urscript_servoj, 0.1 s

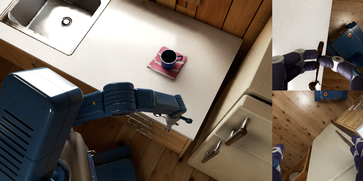R joints 161 0 87 0 -73 -90, 546 -225 330, 0 0 -100, 0 100 0, 126, tips 0 -75 146, 12 74 147, -12 74 147. L joints 133 -13 99 16 -33 43, 546 159 43, 0 0 -100, -69 -72 0, 2, tips 0 12 129, 12 -7 130, -12 -7 131. Torso joints 787. Camera 368 -143 1316, 4 37 -93, 96 -26 -6
servoj([2.8059, -0.0005, 1.5142, 0.0005, -1.2755, -1.5707]) # right
rq_move(0) # right
set_thumb([0.000, -0.075, 0.146]) # right
set_index([0.012, 0.074, 0.147]) # right
set_middle([-0.012, 0.074, 0.147]) # right
servoj([2.3280, -0.2203, 1.7316, 0.2734, -0.5798, 0.7421]) # left
rq_move(251) # left
set_thumb([0.000, 0.012, 0.129]) # left
set_index([0.012, -0.007, 0.130]) # left
set_middle([-0.012, -0.007, 0.131]) # left
set_torso([0.787])

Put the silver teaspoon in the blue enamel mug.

servoj([2.8092, -0.0036, 1.5173, 0.0026, -1.2750, -1.5703]) # right
servoj([2.4032, -0.1593, 1.7965, 0.3277, -0.5448, 0.6453]) # left
rq_move(255) # left
set_thumb([0.000, 0.009, 0.127]) # left
set_index([0.012, -0.006, 0.129]) # left
set_middle([-0.012, -0.006, 0.130]) # left
